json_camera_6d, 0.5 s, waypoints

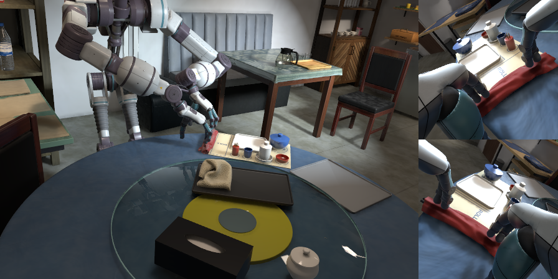R -71 -12 1733, -9 85 52, 99 13 -4, 95, tips 21 0 153, 30 115 155, 6 116 154. L -42 -76 1875, -11 93 35, -95 -21 24, 95, tips 21 0 153, 30 -116 155, 6 -115 154. Base. Camera 794, 9 -90 -43
{"right": {"position": [-0.071, -0.012, 1.733], "rotation": [0.103, -0.514, 0.852, 0.991, 0.127, -0.044], "gripper": 0.095, "thumb": [0.021, 0.000, 0.153], "index": [0.030, 0.115, 0.155], "middle": [0.006, 0.116, 0.154]}, "left": {"position": [-0.042, -0.076, 1.875], "rotation": [-0.293, 0.309, -0.905, -0.949, -0.207, 0.237], "gripper": 0.095, "thumb": [0.021, 0.000, 0.153], "index": [0.030, -0.116, 0.155], "middle": [0.006, -0.115, 0.154]}, "base": [0.000, 0.000, 0.000]}

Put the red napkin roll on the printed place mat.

{"right": {"position": [-0.071, -0.009, 1.735], "rotation": [0.103, -0.514, 0.852, 0.991, 0.127, -0.043], "gripper": 0.095, "thumb": [0.021, 0.000, 0.153], "index": [0.030, 0.115, 0.155], "middle": [0.006, 0.116, 0.154]}, "left": {"position": [-0.043, -0.073, 1.877], "rotation": [-0.293, 0.309, -0.905, -0.949, -0.208, 0.236], "gripper": 0.095, "thumb": [0.021, -0.001, 0.153], "index": [0.030, -0.115, 0.155], "middle": [0.006, -0.116, 0.154]}, "base": [0.000, 0.000, 0.000]}
